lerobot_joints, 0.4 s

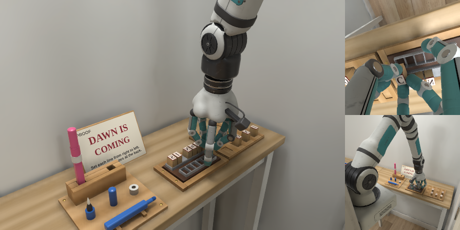R joints -3 43 111 -8 20 -22, 563 12 63, 10 -4 -99, 85 53 6, 14, tips 0 -14 146, 53 -17 152, 8 11 144, -9 14 146, -26 -8 146. Torso joints 767. Base. Camera 118 361 420, 78 -43 -45, -47 -88 1
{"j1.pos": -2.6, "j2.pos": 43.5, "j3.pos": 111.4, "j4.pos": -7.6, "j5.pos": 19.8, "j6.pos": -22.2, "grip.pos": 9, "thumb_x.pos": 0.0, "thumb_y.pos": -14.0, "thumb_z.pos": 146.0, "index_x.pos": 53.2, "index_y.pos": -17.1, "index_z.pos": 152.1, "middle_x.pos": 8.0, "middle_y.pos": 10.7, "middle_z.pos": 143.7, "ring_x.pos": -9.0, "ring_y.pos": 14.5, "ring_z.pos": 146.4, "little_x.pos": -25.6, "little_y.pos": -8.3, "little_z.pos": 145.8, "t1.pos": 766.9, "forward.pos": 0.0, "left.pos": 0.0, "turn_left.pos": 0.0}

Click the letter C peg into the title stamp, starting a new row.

{"j1.pos": -2.8, "j2.pos": 45.5, "j3.pos": 110.6, "j4.pos": -9.4, "j5.pos": 19.0, "j6.pos": -19.8, "grip.pos": 0, "thumb_x.pos": 0.0, "thumb_y.pos": 1.9, "thumb_z.pos": 136.2, "index_x.pos": 53.6, "index_y.pos": -17.3, "index_z.pos": 152.1, "middle_x.pos": 7.7, "middle_y.pos": 10.3, "middle_z.pos": 143.6, "ring_x.pos": 0.0, "ring_y.pos": -8.6, "ring_z.pos": 131.3, "little_x.pos": -25.5, "little_y.pos": -8.4, "little_z.pos": 145.3, "t1.pos": 766.9, "forward.pos": 0.1, "left.pos": 0.0, "turn_left.pos": 0.0}
